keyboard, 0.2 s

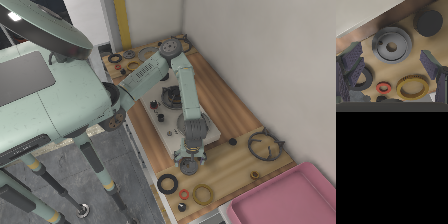R 84 902 435, 0 100 1, 100 0 -4, 92. Base. Camera 1763, -1 79 61, 100 1 0

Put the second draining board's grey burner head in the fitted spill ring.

> a1 f2 s1
